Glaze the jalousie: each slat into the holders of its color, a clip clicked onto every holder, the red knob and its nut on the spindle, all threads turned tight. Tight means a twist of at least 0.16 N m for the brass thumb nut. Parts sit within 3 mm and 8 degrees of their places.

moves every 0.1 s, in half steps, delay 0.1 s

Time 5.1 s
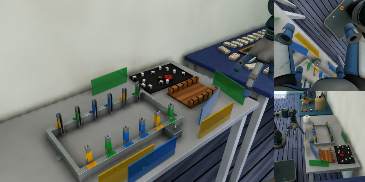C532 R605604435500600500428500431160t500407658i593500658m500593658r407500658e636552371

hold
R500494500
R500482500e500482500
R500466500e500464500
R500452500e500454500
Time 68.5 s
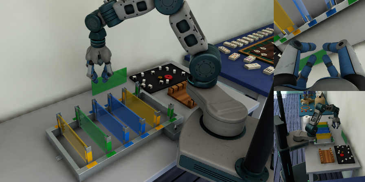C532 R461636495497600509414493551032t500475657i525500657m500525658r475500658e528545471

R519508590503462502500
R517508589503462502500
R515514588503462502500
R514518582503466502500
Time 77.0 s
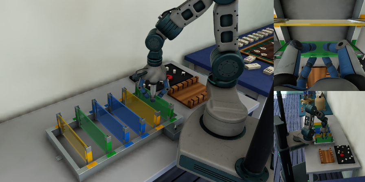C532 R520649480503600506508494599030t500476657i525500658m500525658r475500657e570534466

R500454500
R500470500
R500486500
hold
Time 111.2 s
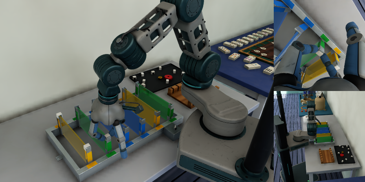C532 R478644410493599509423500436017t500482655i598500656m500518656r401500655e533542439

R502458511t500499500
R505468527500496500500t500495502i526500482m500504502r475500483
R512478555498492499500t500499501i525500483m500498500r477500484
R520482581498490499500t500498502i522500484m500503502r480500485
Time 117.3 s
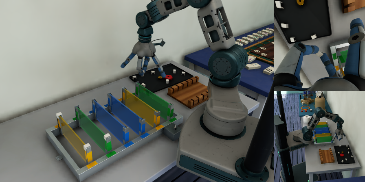C532 R509643524498600502462501407011t500485656i607500651m500516657r391500650e559542484

R485468400499512502500i493500504
R485482396499512502500
R483492392499514502500
R483496392499514502500
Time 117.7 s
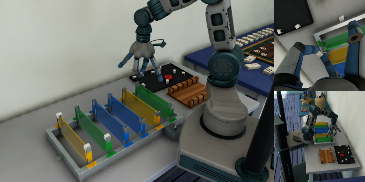C532 R506635503496600502453500412011t500485656i600500655m500516657r391500650e565536473

R483498392499514502500
R485500393499514502500
R485500393500514500500
R485500393502514501500
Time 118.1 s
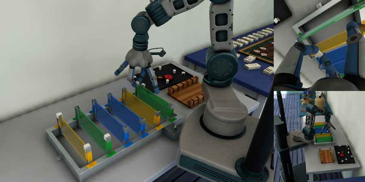C532 R502635480495600503444500417011t500485656i599500655m500516657r391500650e566534466

R485500393501512503500
R484500395499512502500
R484502395500514500500
R484504395502514501500
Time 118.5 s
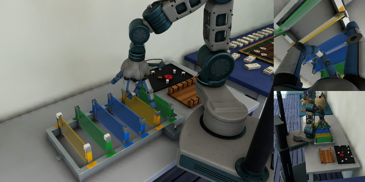C532 R498635457494600505436500423011t500485656i599500656m500516657r391500650e564533462

R485506396501514503500e464508470
R486508399499514502500e462510466
R489514405499514502500
R487520416502512501500
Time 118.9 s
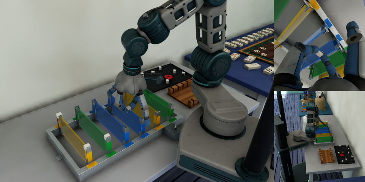C532 R495636435494600507428500431011t500485656i599500656m500516657r391500650e555534456

R492524445500508500500
R497524475499504502500
R499516494
hold
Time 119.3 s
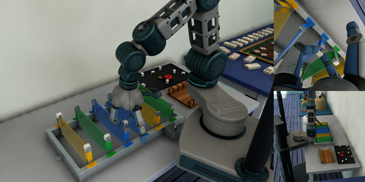C532 R493641423493599509424501436011t500485656i599500656m500516657r391500650e548536449

hold
hold
Rm500463472
hold
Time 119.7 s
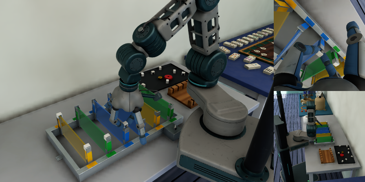C532 R493642423493599508424500436011t500485656i599500656m500516657r391500650e547536449

R500502500500502500500
R503506499500504500500
R503508499
R500510500
R500512500
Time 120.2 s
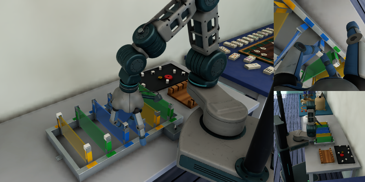C532 R493643423493599508422500437011t500485656i599500656m500516657r391500650e547536449

R500512500
R500510500
R500510500
R500512500
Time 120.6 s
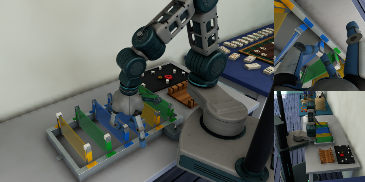C532 R493645422493599508422500437011t500485656i599500656m500516657r391500650e546537448

R500512500
R500512500m500463471
R498500499t500524485m500461469
R500500500
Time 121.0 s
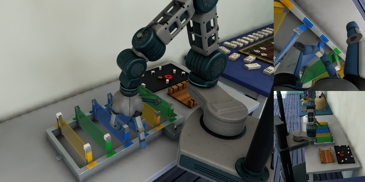C532 R493646422493599508422500437011t500485656i599500656m500515656r391500650e546537448

Rm500461468
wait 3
R501502503t500522486m500464472
R501502503503502499500t500510495m500482490
Rt500499500m500501500
R502496504t500497500m500502500
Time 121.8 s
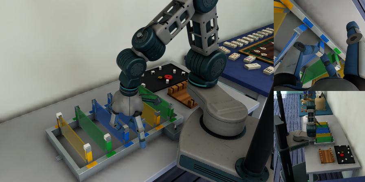C532 R493645422493599509422500437012t500485656i599500656m500515656r391500650e546537448

R502478504500500500500t500496500m500504500
R502460504t500492501i509500495m500507500r494500496
R501458510500506500500i515500491m500507500r493500495
R502470523498512499500t500498501i518500488m500503500
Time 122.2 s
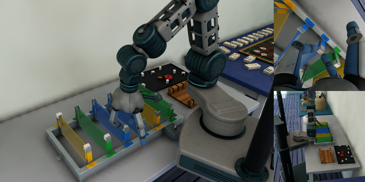C532 R493641423493599509422500437022t500479656i600500655m500520657r390500650e548536449

R504480550498522499500i516500488m500500501r494500495
R507482575498532499500i511500491r494500495
R509490591497536498500i507500494r494500495
R509496594497536498500r494500495
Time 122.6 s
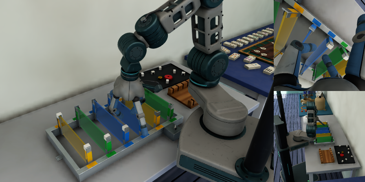C532 R494636433495599509413500450027t500477657i620500642m500524657r382500644e553534454

R509500594498538499500i502500498
R509500594498538499500r497500497
R510502596498538499500i501500499
R510502596498536499500
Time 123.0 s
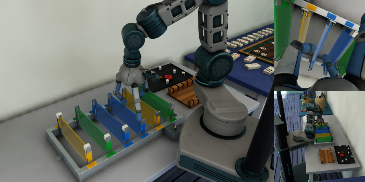C532 R497635453498600507403500476027t500477657i623500639m500523658r377500639e559534460

R509502594497536501500
R509502594497538501500
R508502595497538501500
R508502595497536501500
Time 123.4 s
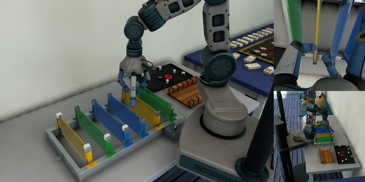C532 R499636473500600505400500504027t500477657i624500638m500523658r376500638e561534465

R511502595497536501500
R511502595497536501500
R509506594499538502500
R509510594499538502500e490518539
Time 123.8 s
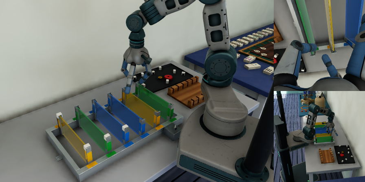C532 R502636493501600501405500530027t500477657i624500638m500523658r376500638e560536471

R509514594499538502500e489522543
R511518595499536502500
R510522592499536502500
R510524589499536502500
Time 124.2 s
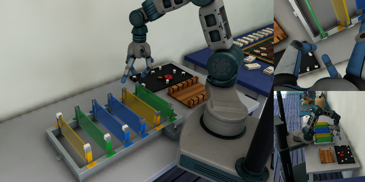C532 R504639513500600500417501555027t500477657i624500638m500523658r376500638e558540480

R510526589498538503500
R509528591498538503500
R509528591499536502500
R509528591501536503500
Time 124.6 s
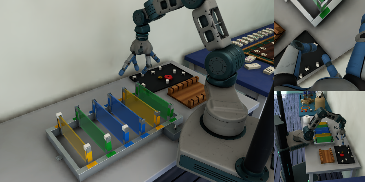C532 R506645533499600497435501576027t500477657i624500638m500523658r376500638e554546491

R510530589501536503500
R509534586500538504500
R509538584500536504500
R508538576501534503500
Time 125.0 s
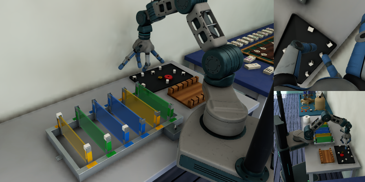C532 R509651552496600497458501591027t500477657i624500638m500523658r376500638e551554503

R505534555501526503500
R502528530501518503500
R501516513e505514508
Re504504500
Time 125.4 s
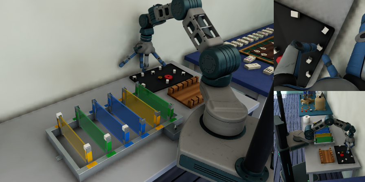C532 R510659564494600497477502597027t500477657i624500638m500523658r376500638e550562511

R500500500503500499500
hold
hold
R499512494499496502500
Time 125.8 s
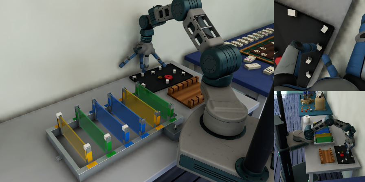C532 R510660564494600498478500598027t500477657i624500638m500523658r376500638e550563511

R498522489499494502500
R499526490
R500520493
R502514489
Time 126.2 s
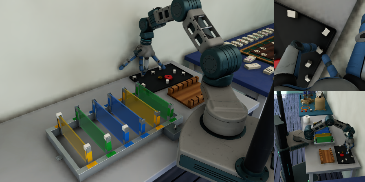C532 R510663563493600498475501597027t500477657i624500638m500523658r376500638e550564511

R503508488
R504506486
R503508488t500504501m500494500
R503508488
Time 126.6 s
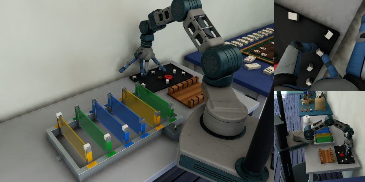C532 R510666560493600498476501597027t500477657i624500638m500523658r376500638e550563511

R503506492t500505500m500494500
R500504496t500504499
Rt500509496i498500502m500488494r501500501
Rt500516491i496500504m500475485r504500504
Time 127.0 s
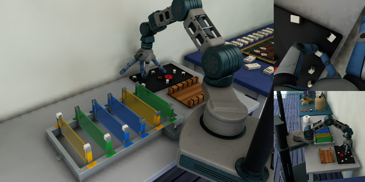C532 R511667559493600498476500597016t500482658i624500638m500518658r376500638e550563510

Rt500521488i493500506m500468478r507500506
R500492500t500519489i493500505m500470480r507500506
R500484500t500519489i493500505m500469479r507500506
R501486498i493500505r507500505
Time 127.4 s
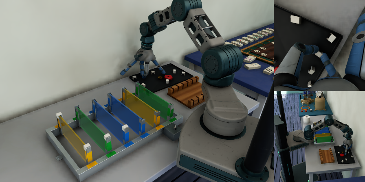C532 R511667559493600498476501597012t500485656i618500643m500516657r382500643e550562510

Ri493500505m500468478r507500505
Ri493500505r506500504
Ri493500505r507500504
R500498500i493500504r506500504
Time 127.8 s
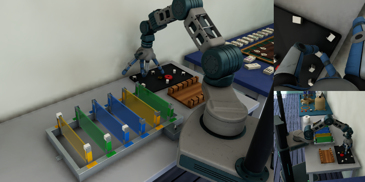C532 R511665558493600498476501597012t500485656i610500649m500516657r390500649e550561510

R500486500i492500504r506500503
R498470496500502500500i494500503r505500503
R488458478501508498500i494500503
R473454457502516497500r504500502e497470463
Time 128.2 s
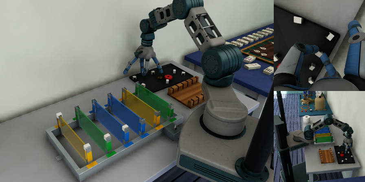C532 R511662558493600498476501597012t500485656i601500654m500516657r397500653e551560509

R460450437500522496500e489464453
R457452426500524496500
R449456416500524496500
R449460413500524496500r501500500
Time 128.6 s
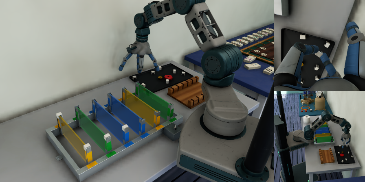C532 R503652546495600500490500600012t500485656i598500656m500516657r401500655e549552499

R449460413498526496500
R448462415498526496500r502500501
R448464415499524494500
R447464412499524494500
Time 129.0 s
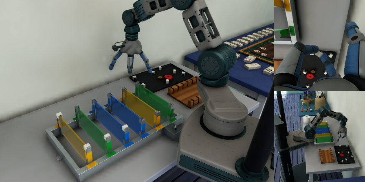C532 R492643528498600500509500600012t500485656i598500656m500516657r402500655e544545488

R448470410498526496500
R447478412498526496500e475496465
R445486411498524496500
R446492409498524496500
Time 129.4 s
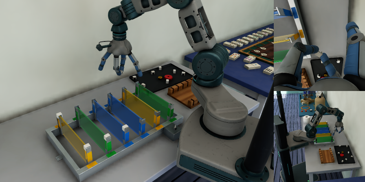C532 R481637509501600500528500596012t500485656i598500656m500516657r403500656e539542479

R446496406498524496500
R445498408498526496500
R444500410498526496500
R445500408498524496500
